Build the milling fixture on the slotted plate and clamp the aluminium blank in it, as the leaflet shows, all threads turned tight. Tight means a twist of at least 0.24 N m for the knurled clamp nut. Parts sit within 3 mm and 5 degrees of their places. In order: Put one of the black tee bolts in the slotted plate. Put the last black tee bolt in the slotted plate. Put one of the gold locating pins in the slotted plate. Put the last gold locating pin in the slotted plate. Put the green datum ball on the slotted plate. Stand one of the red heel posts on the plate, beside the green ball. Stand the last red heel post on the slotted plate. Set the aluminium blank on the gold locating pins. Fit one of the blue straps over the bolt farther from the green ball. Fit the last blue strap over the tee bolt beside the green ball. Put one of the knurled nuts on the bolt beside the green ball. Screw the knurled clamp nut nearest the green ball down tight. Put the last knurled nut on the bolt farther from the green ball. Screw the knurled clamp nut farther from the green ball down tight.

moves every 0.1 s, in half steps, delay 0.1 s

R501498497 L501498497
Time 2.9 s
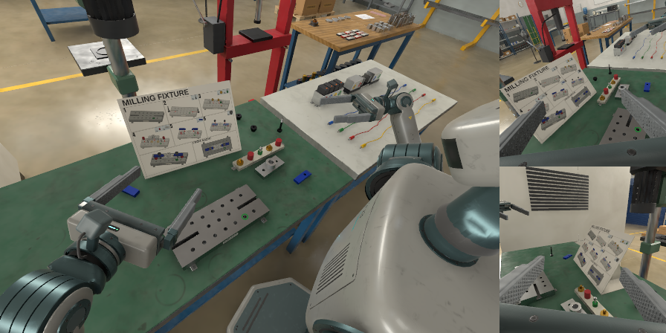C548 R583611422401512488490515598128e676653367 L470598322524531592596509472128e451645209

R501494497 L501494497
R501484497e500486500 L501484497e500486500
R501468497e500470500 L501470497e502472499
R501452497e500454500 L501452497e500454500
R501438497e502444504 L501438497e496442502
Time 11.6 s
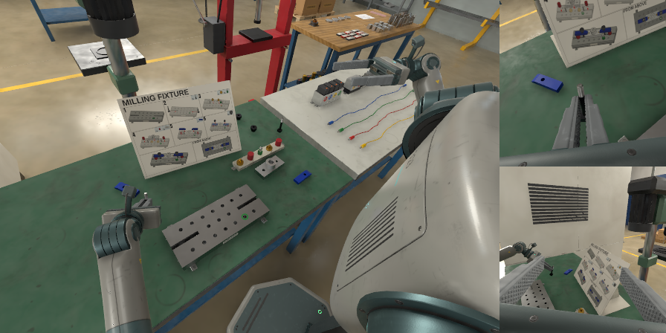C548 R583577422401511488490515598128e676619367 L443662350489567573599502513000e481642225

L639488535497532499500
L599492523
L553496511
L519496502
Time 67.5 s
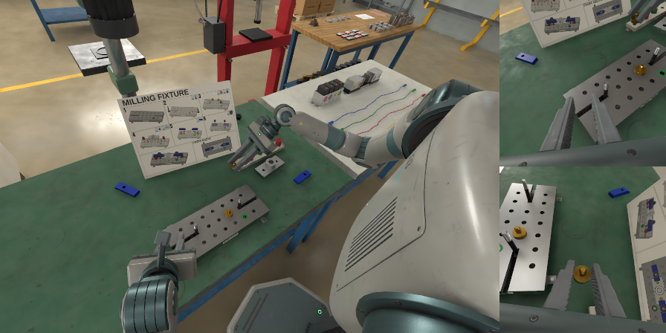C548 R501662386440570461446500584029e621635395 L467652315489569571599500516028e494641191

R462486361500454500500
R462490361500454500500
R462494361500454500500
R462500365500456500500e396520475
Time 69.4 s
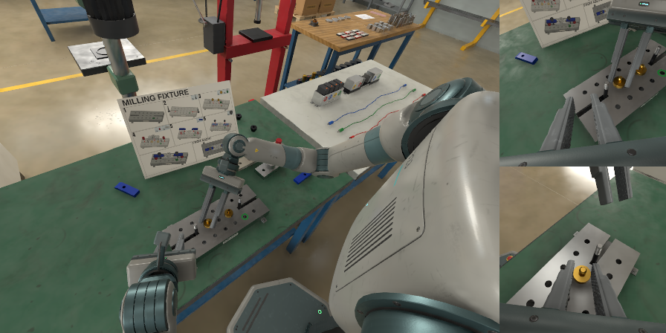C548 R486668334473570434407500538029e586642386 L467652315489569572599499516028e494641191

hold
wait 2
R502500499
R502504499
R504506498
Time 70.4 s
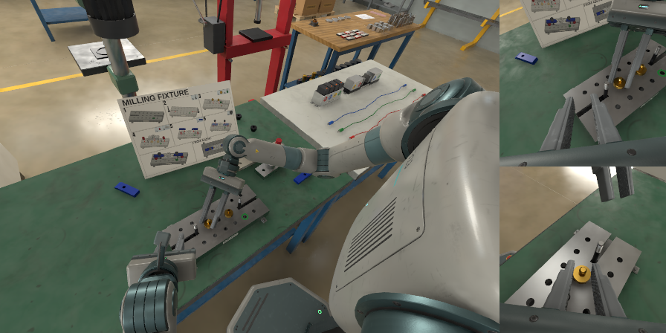C548 R486670334473570434407500538029e587642386 L467652315489569572599500516028e494641191

hold
hold
hold
R502504499
R502512499
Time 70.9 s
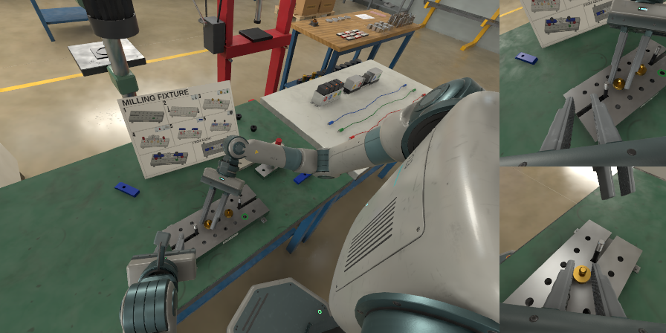C548 R486671334473570434407500538029e587642385 L467652315489569572599499516028e494641191

R502512499
R502508499501500502511
hold
hold
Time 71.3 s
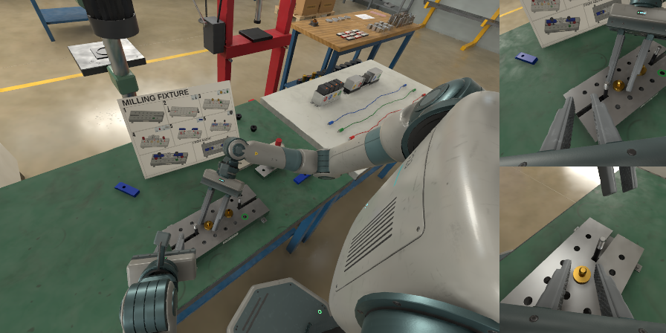C548 R486673334473570434407500538040e588643385 L467652315489569572599499516028e494641191

hold
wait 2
R503480501
R503458503
R508430512498504501500e495490518
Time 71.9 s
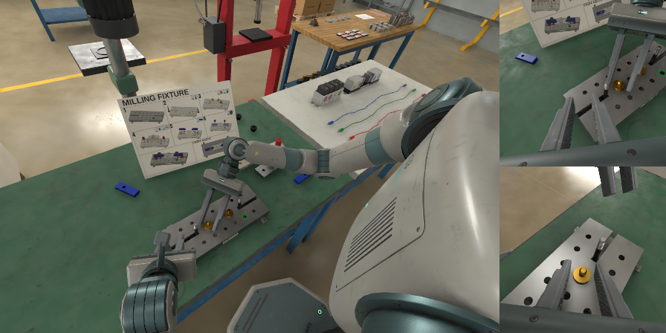C548 R486670334472570434407499538040e587642386 L467652315489569572599499516028e494641191

R517414527498510501500e509486524
R532412556498522501500e540484534
R548422584498532501503e572480542
R559440605498540501500e603480541
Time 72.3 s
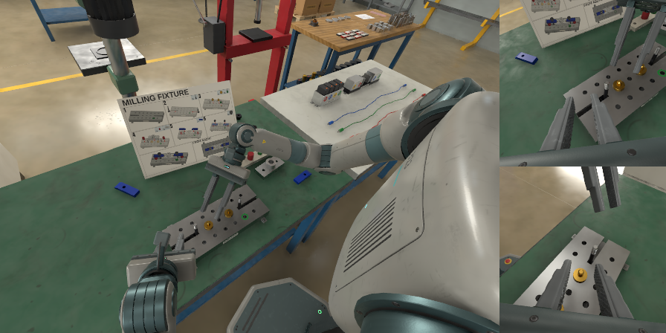C548 R490657342466569437412499547041e593640391 L467652315489569572599499516028e494641191

R565456617496546502500e622478534
R568472623496548502500e633476525
R567484626496548502500e635472515
R568492627498548501500e632470505
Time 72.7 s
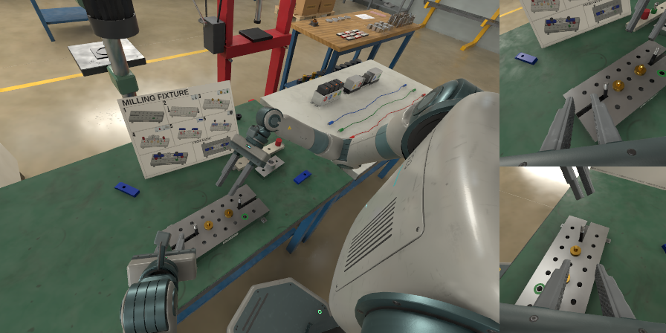C548 R500651361450568447427500569043e614636396 L468652315489569572599499516028e494641191

R568498629499548503500e630470495
R568504629499548503500
R570508628499550503500
R570512628499550503500
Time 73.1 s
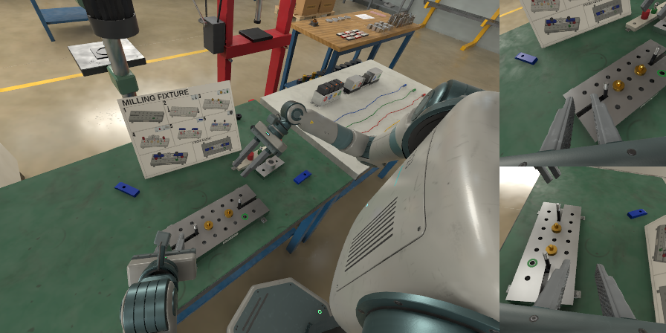C548 R511652383436567462449500586043e635631394 L468652315489569572599499516028e494641191

R571516630499550503503e597482462
R571520630501548502500e583488455
R571524630501548502500e570494452
R569528625501546502500
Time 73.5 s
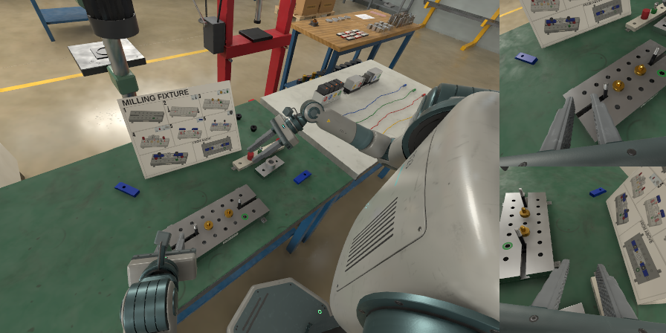C548 R523655405427565480474500597046e650628388 L468652315489569572599499516028e494641191

R564530616501544502500
R557530599501538502500
R548528581501532502500
R537528562501526502500
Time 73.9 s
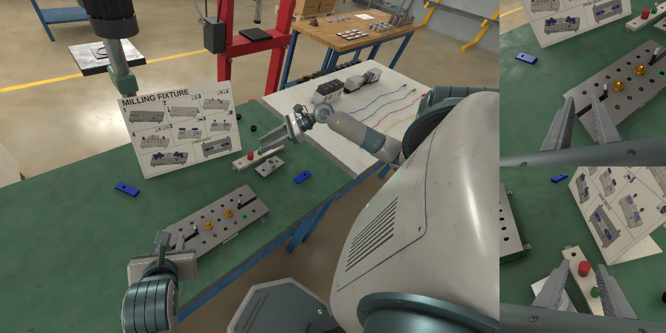C548 R532660422424564497496500600046e656628382 L468652315489569572599500516028e494641192

R527526545501520502500
R516518526
hold
R503502503
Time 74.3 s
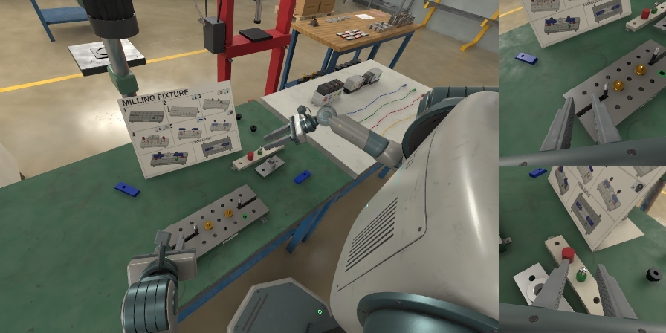C548 R536663428423564503504500600046e657629378 L468652315489569571599500516028e494641192

hold
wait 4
R498496496
hold
hold
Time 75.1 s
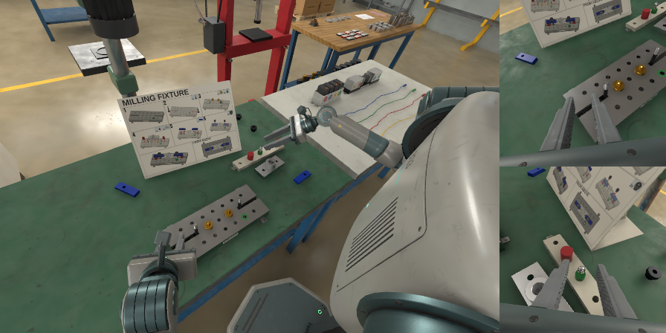C548 R535663428423564504504500600046e657629378 L468652315489569572599500516028e494641192

R500498496
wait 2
R493514499500500500497
R487530500500500500490
R478548499
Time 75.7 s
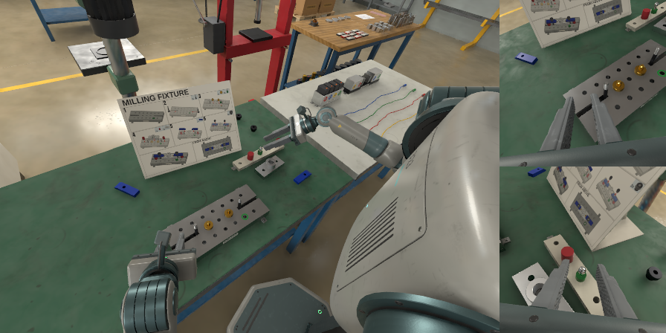C548 R535664428423564503504500600036e656630378 L468652315489569572599500516028e494641192

R476554500499500498494
R479552498
R487542500
R493526499
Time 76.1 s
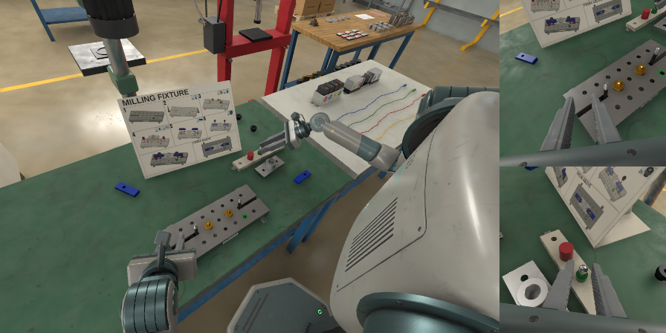C548 R531673428424564503504500600030e652634377 L467652315489569571599500516028e494641192

hold
R499504498
hold
hold
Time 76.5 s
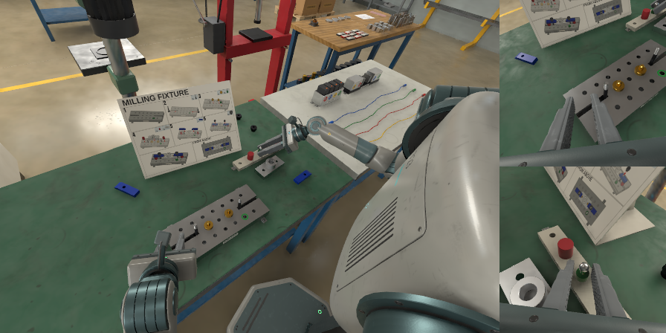C548 R530676428424565503504500600030e651634377 L468652315489569572599500516028e494641192

R501498497500500500470
hold
hold
hold
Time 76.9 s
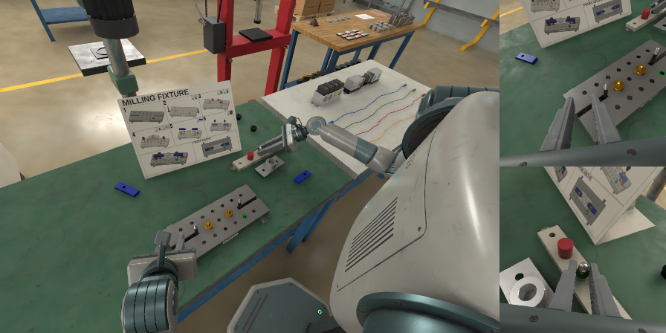C548 R530676428424565503504500600021e651634377 L467652315489569571599500516028e494641192

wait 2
R501478497
R502458495
R509434476501496502500
R516422449501492502500e530480499
R523420417501486502500
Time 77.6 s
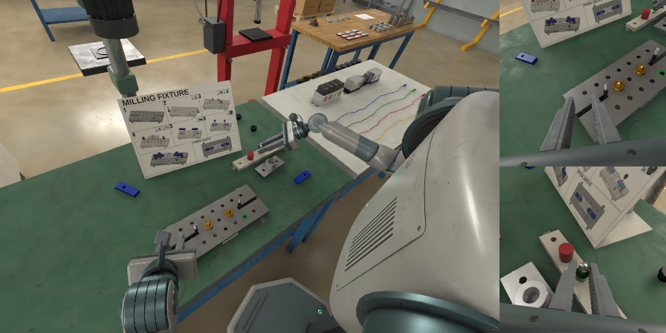C548 R531669427424564503504500600021e654632378 L467652315489569571599500516028e494641192

R526426389500482500500
R524436370500478500500
R519444359500476500500
R508452355500474500500
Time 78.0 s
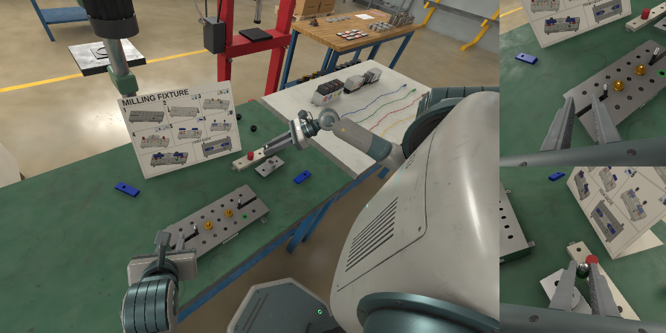C548 R535658409424565496494500600021e662628374 L468652315489569572599500516028e494641191

R500458352500472500500
R487466352498472501500
R478472352498472501500
R463480354498472501500
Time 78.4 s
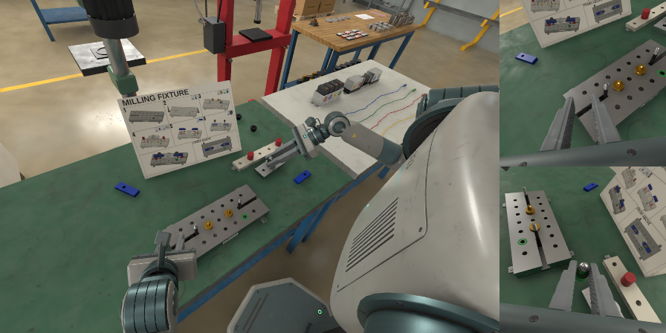C548 R535652386425565485479500598021e663629372 L468652315489569572599500516028e494641192

R453490356500472500500
R442504364500472500500
R435516369500474500500
R434536385498476501500
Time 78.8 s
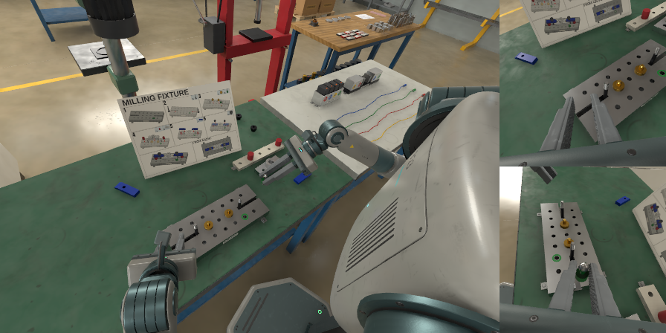C548 R527651363429565473465499594021e652637370 L467652315489569571599500516028e494641192

R437552401498480501500
R451564428500486500500
R465566452500490500500
R484562474
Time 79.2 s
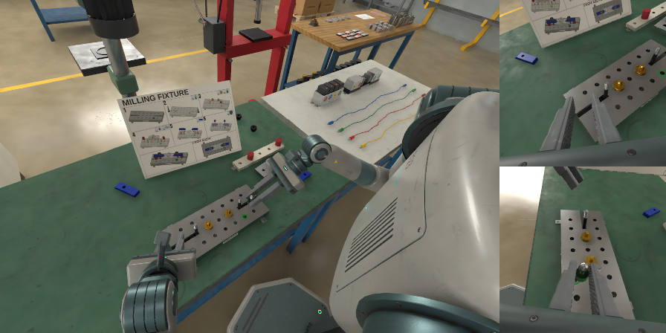C548 R517659347432565466455500589021e642644364 L467652315489569572599500516028e494641192

R492552488
R500534496e503504483
Re500504487
hold
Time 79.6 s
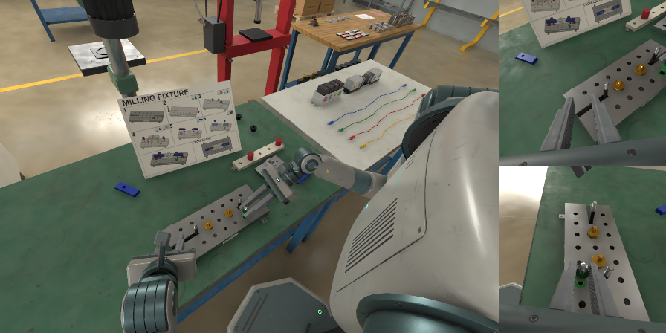C548 R515667345432564464453500588021e642645361 L467652315489569572599500516028e494641192

R502500499
hold
hold
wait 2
R503498501
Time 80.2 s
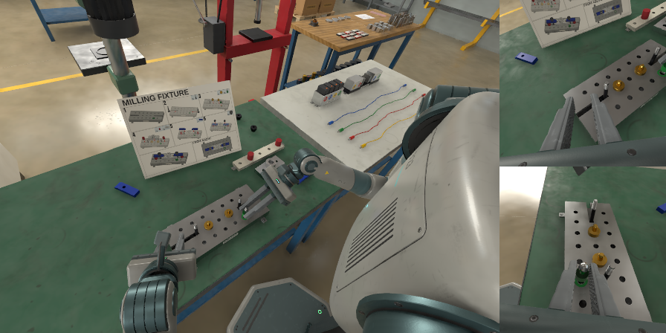C548 R515668345432565464454500589021e642645361 L467652315489569572599500516028e494641192

hold
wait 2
R502502499
R502506499
R500508500
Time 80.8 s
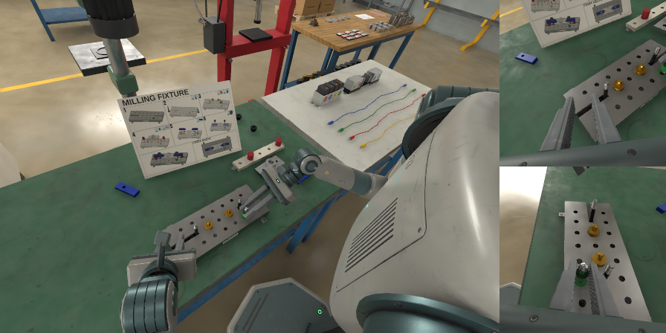C548 R515668346432565465454500589021e643645361 L467652315489569572599500516028e494641192

R502508499
R502508499
R502508499
hold
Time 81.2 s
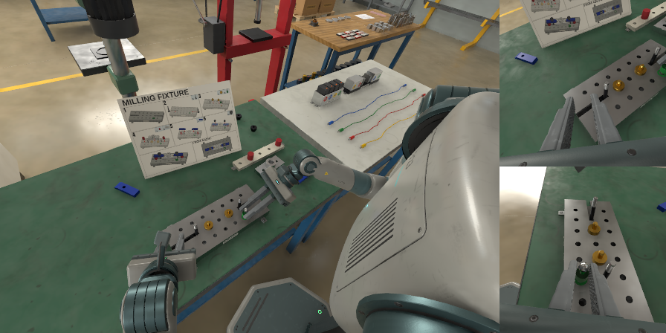C548 R515670346432565464453500589021e643645360 L467652315489569572599500516028e494641192

hold
hold
hold
R502506499
R502512499
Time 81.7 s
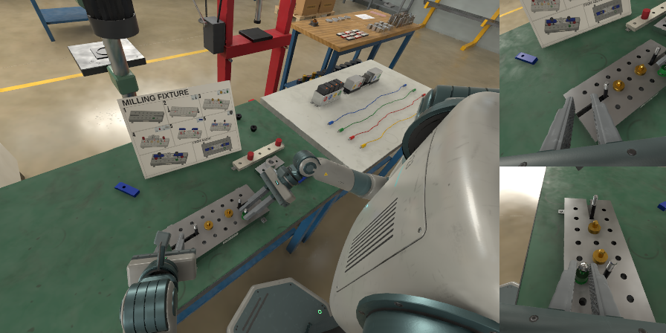C548 R515671346432565465454500589021e643645360 L467652315489569572599500516028e494641192

R502512499
R502508499500500500513
hold
hold
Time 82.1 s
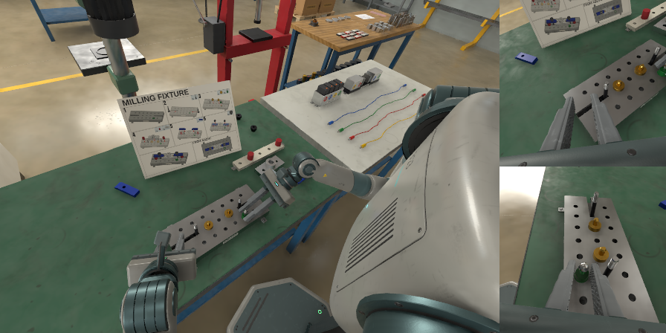C548 R515673346432565464453500589034e643645360 L467652315489569572599500516028e494641192

hold
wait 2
R502480499
R502458499
R502426499
